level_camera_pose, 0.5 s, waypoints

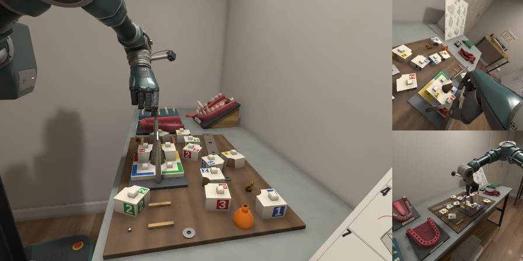R -126 163 574, 0 100 0, 38 0 -92, 14, tips 18 26 106, 18 68 108, 7 43 71, -10 40 62, -22 40 56. Camera 1151, 2 34 94, 100 -5 0
R468541394500600500538500408014t500500500i500500500m500500500r500500500l500500500

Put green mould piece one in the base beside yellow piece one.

R482542407500600500585500447014i500500501m500501502r500500503l500500502
